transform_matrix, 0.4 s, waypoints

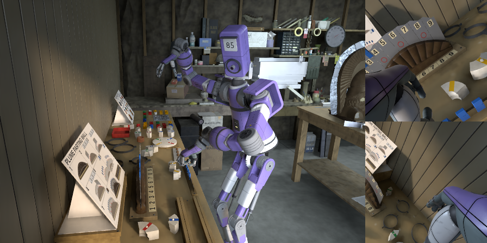R 335 -371 538, 1 1 -100, 100 0 1, 96, tips 15 -12 123, 21 106 124, 4 106 125, -13 107 122. L 401 54 92, 8 -1 -100, -95 30 -8, 11, tips 18 -29 106, 17 -66 108, 6 -43 74, -10 -41 66. Base. Camera 986 1230 737, -41 -87 -28, -90 43 1
right matrix: 0.000 1.000 0.006 0.335 1.000 0.000 0.005 -0.371 0.005 0.006 -1.000 0.538; gripper: 0.096; thumb: 0.015 -0.012 0.123; index: 0.021 0.106 0.124; middle: 0.004 0.106 0.125; ring: -0.013 0.107 0.122
left matrix: -0.296 -0.952 0.077 0.401 -0.955 0.296 -0.014 0.054 -0.009 -0.078 -0.997 0.092; gripper: 0.011; thumb: 0.018 -0.029 0.106; index: 0.017 -0.066 0.108; middle: 0.006 -0.043 0.074; ring: -0.010 -0.041 0.066
base: 0.000 0.000 0.000

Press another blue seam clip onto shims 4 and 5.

right matrix: 0.000 1.000 0.020 0.335 1.000 0.000 0.001 -0.371 0.001 0.020 -1.000 0.538
left matrix: -0.296 -0.952 0.077 0.380 -0.955 0.296 -0.014 0.054 -0.009 -0.077 -0.997 0.052; gripper: 0.010; index: 0.017 -0.066 0.107; ring: -0.010 -0.041 0.065
